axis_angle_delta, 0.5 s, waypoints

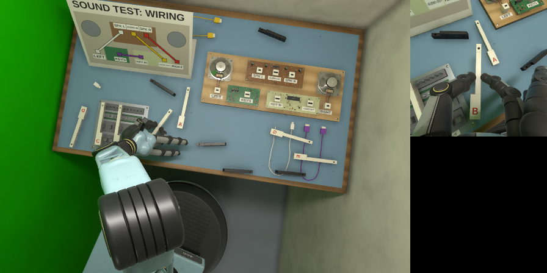R 524 229 77, 52 -17 -84, -24 -97 5, 9, tips 0 -18 176, 30 119 162, 0 14 178, -30 116 164. Base. Camera 500 14 1205, 6 3 -100, 39 -92 -1

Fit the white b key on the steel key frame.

position: -2.6 5.7 0.0; rotation: 0.00 0.01 1.00 19.4; gripper: 0.0; thumb: 0.0 0.1 -0.1; index: 0.0 0.1 0.0; middle: 0.0 -0.3 -0.1; ring: 0.0 0.0 0.0
base: 0.0 0.0 0.0
